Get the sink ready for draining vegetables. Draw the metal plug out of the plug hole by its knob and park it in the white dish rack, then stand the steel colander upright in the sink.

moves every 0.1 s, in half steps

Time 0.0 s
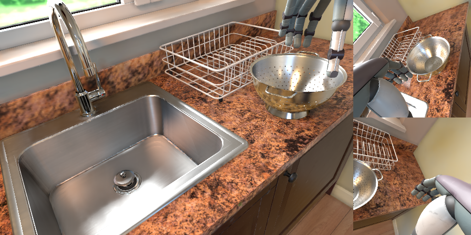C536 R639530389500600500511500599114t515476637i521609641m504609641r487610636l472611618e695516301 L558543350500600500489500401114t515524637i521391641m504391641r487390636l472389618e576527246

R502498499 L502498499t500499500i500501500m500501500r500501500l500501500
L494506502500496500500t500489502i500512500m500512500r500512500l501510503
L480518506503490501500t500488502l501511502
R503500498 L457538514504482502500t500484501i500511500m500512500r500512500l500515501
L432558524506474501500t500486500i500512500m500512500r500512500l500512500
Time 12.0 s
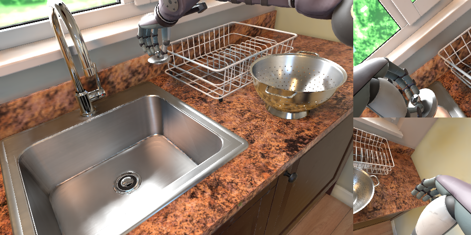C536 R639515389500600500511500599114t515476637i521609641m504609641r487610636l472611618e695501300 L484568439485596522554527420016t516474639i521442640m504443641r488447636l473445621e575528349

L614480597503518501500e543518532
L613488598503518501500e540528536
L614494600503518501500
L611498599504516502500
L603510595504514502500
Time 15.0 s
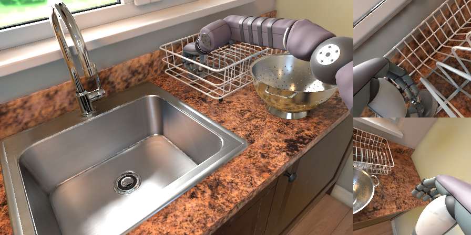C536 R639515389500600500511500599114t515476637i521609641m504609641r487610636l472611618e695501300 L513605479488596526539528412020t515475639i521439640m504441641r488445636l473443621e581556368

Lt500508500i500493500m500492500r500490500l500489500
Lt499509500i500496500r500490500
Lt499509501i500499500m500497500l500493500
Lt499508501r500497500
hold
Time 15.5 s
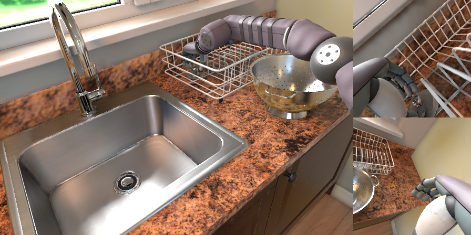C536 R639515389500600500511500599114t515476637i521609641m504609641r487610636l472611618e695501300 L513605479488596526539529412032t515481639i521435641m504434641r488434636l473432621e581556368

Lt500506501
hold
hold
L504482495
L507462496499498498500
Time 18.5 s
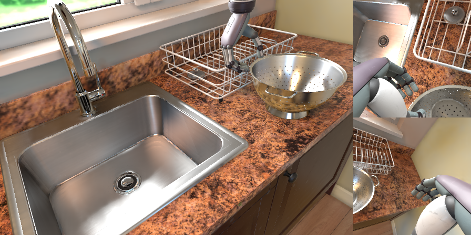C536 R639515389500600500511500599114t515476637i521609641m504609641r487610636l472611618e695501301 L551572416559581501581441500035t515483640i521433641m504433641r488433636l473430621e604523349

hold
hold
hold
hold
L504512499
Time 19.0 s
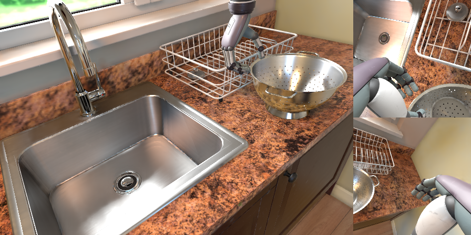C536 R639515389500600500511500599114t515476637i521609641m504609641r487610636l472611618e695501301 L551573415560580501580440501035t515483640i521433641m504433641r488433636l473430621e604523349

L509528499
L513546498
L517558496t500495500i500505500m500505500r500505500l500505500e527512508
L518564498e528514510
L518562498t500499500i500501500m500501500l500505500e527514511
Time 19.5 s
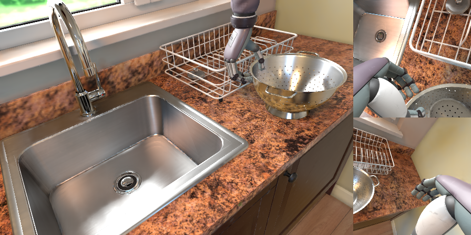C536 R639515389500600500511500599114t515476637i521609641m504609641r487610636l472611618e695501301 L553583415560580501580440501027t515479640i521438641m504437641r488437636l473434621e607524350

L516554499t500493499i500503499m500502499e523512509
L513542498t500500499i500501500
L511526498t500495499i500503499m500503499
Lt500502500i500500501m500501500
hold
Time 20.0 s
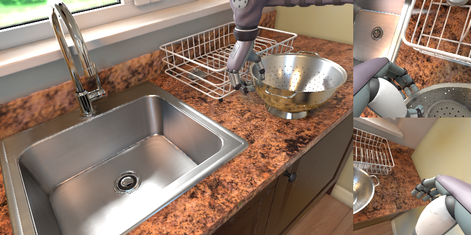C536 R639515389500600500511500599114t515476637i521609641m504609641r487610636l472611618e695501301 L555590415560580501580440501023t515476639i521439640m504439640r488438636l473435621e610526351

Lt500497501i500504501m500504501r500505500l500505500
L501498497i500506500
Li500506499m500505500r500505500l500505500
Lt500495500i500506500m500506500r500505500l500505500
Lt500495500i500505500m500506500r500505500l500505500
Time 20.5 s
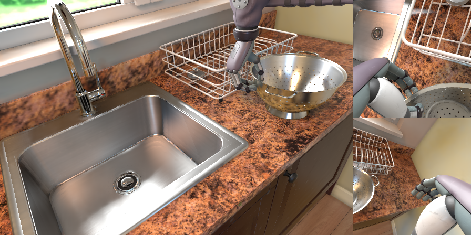C536 R639515389500600500511500599114t515476637i521609641m504609641r487610636l472611618e695501301 L555590415560580501580440501010t515471640i521446641m504446641r488445636l473443621e610526351

Lt500495500i500505500m500506500r500505500l500506500
Lt500495499i500499499m500501499r500505500l500506500
Lt500495500r500505500l500506500
Lt500495500r500505500
L503486493t500492497i499507498m500504498r500504500
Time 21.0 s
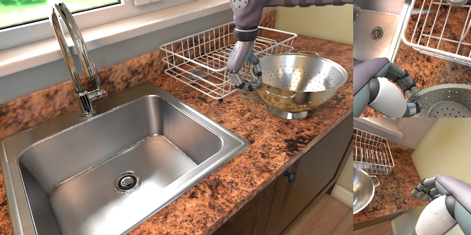C536 R639515389500600500511500599114t515476637i521609641m504609641r487610636l472611618e695501301 L555590415560580501580440501004t515465640i521446640m504447641r487453636l473451621e610526351

L503472491t502482493i499513496m500508497
L506452487t503475489i498516494m500510496
L508438483
L508438483t502474489i498515493m501511495r500501500l500501500
L507450486
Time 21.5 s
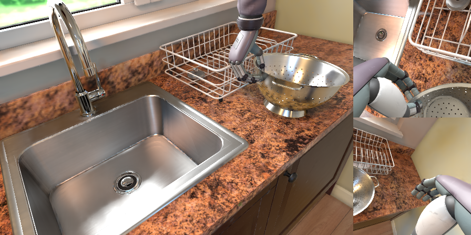C536 R639515389500600500511500599114t515476637i521609641m504609641r487610636l472611618e695501301 L556583413559581501581441502003t516465640i520448641m503447641r487455636l473452621e611523348

L505466489
Lr501504498
L501482494
hold
hold
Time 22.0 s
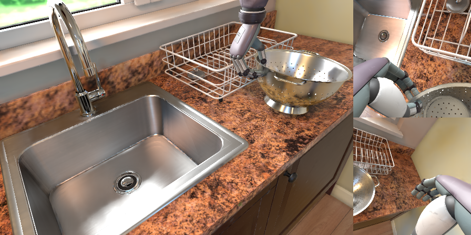C536 R639515389500600500511500599114t515476637i521609641m504609641r487610636l472611618e695501301 L556578412558582500582442502003t516465640i520448641m504447641r488455636l473452621e612522347

hold
L491488482503498493500
L479482464503496493500e487490492
L458472437503490493500e483478478
L442466412502488492500t500474489i499517493r500502499
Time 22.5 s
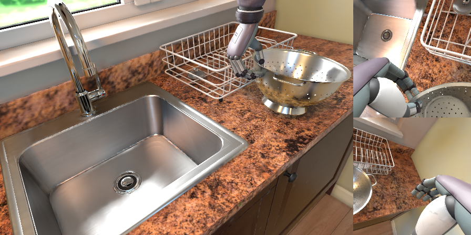C536 R639515389500600500511500599114t515476637i521609641m504609641r487610636l472611618e695501300 L552576407558582503582442503003t516465640i520448641m504447641r488456636l473452621e612520345

L428464394502484489500
L415462386504480488500
L405464385504476488500i499516493r501500500
L397466391505470489500
L386470400503466491500r501502499e430488481
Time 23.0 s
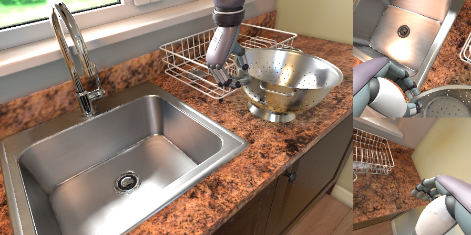C536 R639515389500600500511500599114t515476637i521609641m504609641r487610636l472611618e695501300 L537571389559580512579440513003t516466640i521448641m504447641r488455636l473452621e604513337

L378476410505462489500
L372480422506458491500
L366486431508452490500
L364490443508450490500
L366496457509448489500
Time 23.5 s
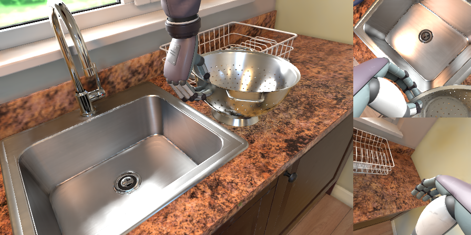C536 R639515389500600500511500599114t515476637i521609641m504609641r487610636l472611618e695501301 L509568374554577533569437535003t516466640i521448641m504447641r488455636l473452621e587514336

L368502467511448491500
L370508473511448491500
L369516476511448491500e385556504
L369528476511450491500e385566504
L373544474511452491500e388572502
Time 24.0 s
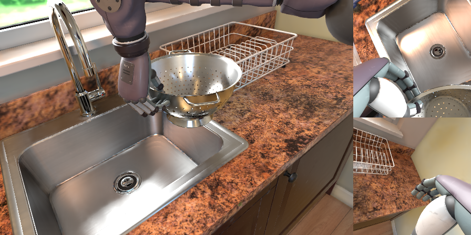C536 R639515389500600500511500599114t515476637i521609641m504609641r487610636l472611618e695501300 L482572371542574552552433553003t516466640i521448641m504447641r488455636l473452621e566523338

L377562473512454492500e393576494
L388580471510460493500
L400598472510466493500
L418612470508474494500
L435624471509482496500
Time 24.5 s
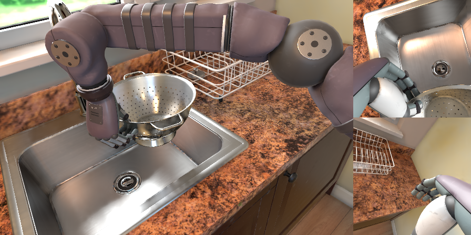C536 R639515389500600500511500599114t515476637i521609641m504609641r487610636l472611618e695501300 L460590367530572563536431563004t516466640i521448641m504447641r488455636l473452621e547537337

L450632471t499473489r500501499
L461638470508494497500
L467638472e466566506
L472634473e467568505
L477616477
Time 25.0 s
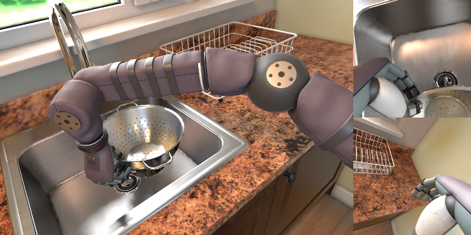C536 R639515389500600500511500599114t515476637i521609641m504609641r487610636l472611618e695500300 L452617362528571564533430563004t515466640i521448641m504447641r488455636l473452621e539549339

L482592481
L487568484
L491550487
L494540492
L497536492506498498500
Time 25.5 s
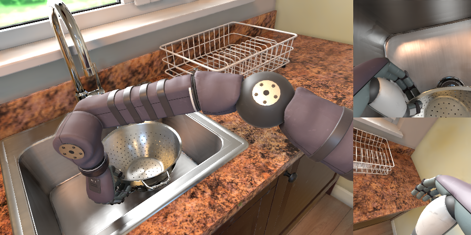C536 R639515389500600500511500599114t515476637i521609641m504609641r487610636l472611618e695501300 L450631360528571564533430563004t515466640i521448641m504447641r488455636l473452621e536557339

L498534494
L501532494
hold
L502510496508500497500
L502498496511500498500m500512495r500500501
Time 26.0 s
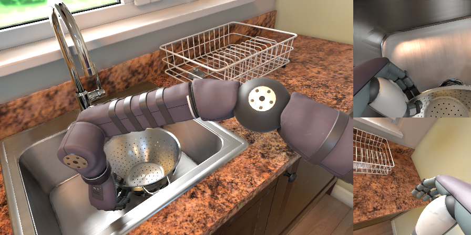C536 R639515389500600500511500599114t515476637i521609641m504609641r487610636l472611618e695501300 L449636359527571565533430563003t516466640i521448641m504447641r488455635l473452621e535560339

L502496496
hold
L502494496506500498500t500474490r500502499
L503498498504500502500t499480493i499513495m501509496
Lt500493498i500504498m500503499r500501500
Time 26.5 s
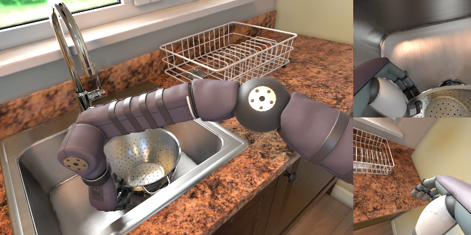C536 R639515389500600500511500599114t515476637i521609641m504609641r487610636l472611618e695501300 L449637359527571565533430563004t516467640i521448641m504448640r487455636l473452621e535560339

Lt500501500i500499500m500499500r500498500l500499500
Lt499503500i500497500m500496500r500495501l500496500
Lt499505499i500495500m500494500r500493500l500494500
Lt499512499i500488500m500490500r501487499l501488500
Li500491500m500493500r501490499l500490500
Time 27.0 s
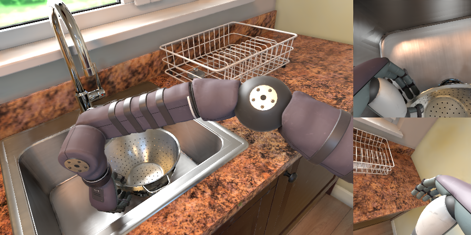C536 R639515389500600500511500599114t515476637i521609641m504609641r487610636l472611618e695501300 L449636359526570567533429562017t515473639i521442640m504441640r488447636l473445621e535560339

Lt500506500i500496500r500490500l500493500
Ll499493500
hold
L501494497t500505500i500494500m500494500r500493500l500491500
L498482494
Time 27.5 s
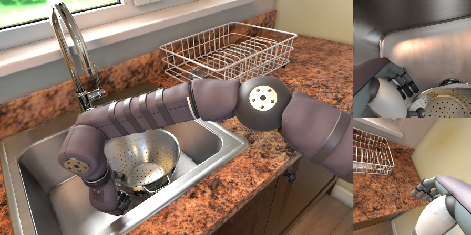C536 R639515389500600500511500599114t515476637i521609641m504609641r487610636l472611618e695501300 L449636359527569567533428561033t515482639i521434640m504434640r488434636l473431621e535560339

L496464486
L491434475
L487410466
L489386462500500500500
L497374459t500506500i500495500m500495500r500494500l500494500e497460471
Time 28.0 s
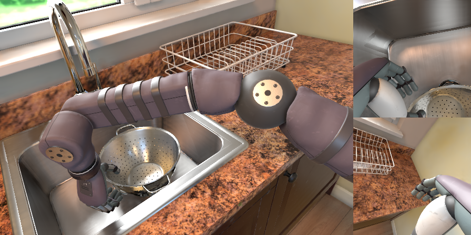C536 R639515389500600500511500599114t515476637i521609641m504609641r487610636l472611618e695501300 L447622355527570567533428561038t515484639i521431641m504431640r488431636l473429621e534555335

L508366461t500514500i500487500m500487500r500487500l500487500
L518366462r500488500l500487500
L524374467
L525388469
L522414476r500499500
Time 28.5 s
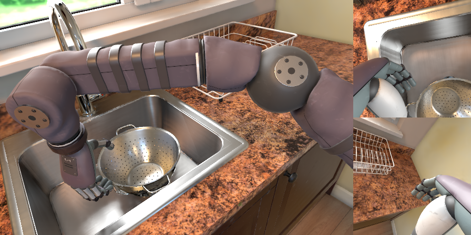C536 R639515389500600500511500599114t515476637i521609641m504609641r487610636l472611618e695501301 L450600349526570567533429562065t515498639i521419640m504418640r488418636l473415621e537544331

L517440482
L509466489
hold
hold
hold
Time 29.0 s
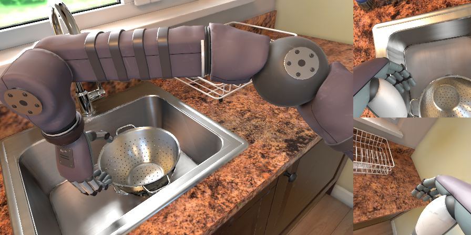C536 R639515389500600500511500599114t515476637i521609641m504609641r487610636l472611618e695501301 L452593347527570567533428562065t515498639i521419640m504418640r488417636l473415621e539540329

hold
hold
hold
hold
hold
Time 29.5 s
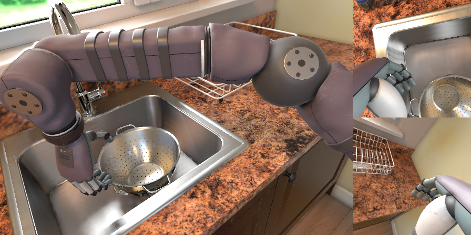C536 R639515389500600500511500599114t515476637i521609641m504609641r487610636l472611618e695501301 L452593347527570567533428561065t515498639i521419640m504418640r488417636l473415621e539540329

hold
hold
hold
hold
hold
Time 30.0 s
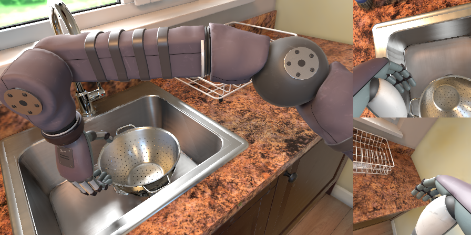C536 R639515389500600500511500599114t515476637i521609641m504609641r487610636l472611618e695501301 L452593347527570567533428561065t515498639i521419640m504418640r488417636l473415621e539540329

hold
hold
hold
hold
hold
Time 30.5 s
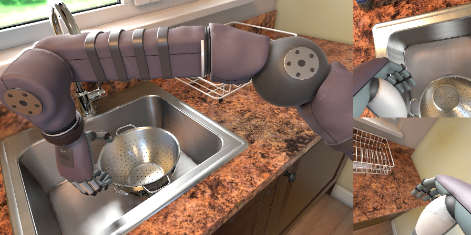C536 R639515389500600500511500599114t515476637i521609641m504609641r487610636l472611618e695501301 L452593347527570567533428561065t515498639i521419640m504418640r488417636l473415621e539540329

done
